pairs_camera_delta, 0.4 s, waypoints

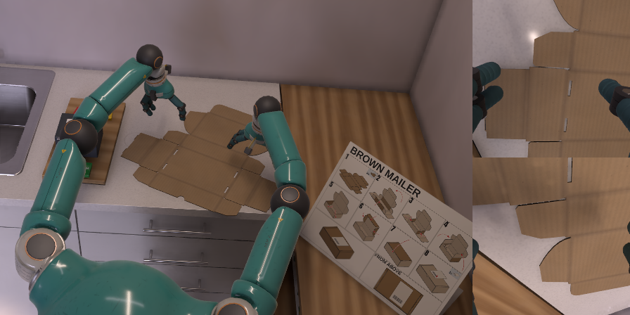R 53 -12 1845, -13 49 86, -89 -44 12, 126, tips 0 -75 146, 12 74 147, -12 74 147. L -210 -135 1872, 10 58 81, 93 23 -28, 87, tips 0 52 147, 12 -52 147, -12 -52 147. Base. Camera 2246, 9 -72 -69

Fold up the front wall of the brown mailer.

R: position x=-2 y=+15 z=+16 rotation rx=+0.0 ry=+0.0 rz=+0.0 thumb thumb_x=+0 thumb_y=+0 thumb_z=+0 index index_x=+0 index_y=+0 index_z=+0 middle middle_x=+0 middle_y=+0 middle_z=+0 | L: position x=+6 y=+31 z=+57 rotation rx=+4.6 ry=+3.5 rz=-2.1 grip=+14 thumb thumb_x=+0 thumb_y=+7 thumb_z=-1 index index_x=+0 index_y=-7 index_z=-1 middle middle_x=+0 middle_y=-7 middle_z=-1
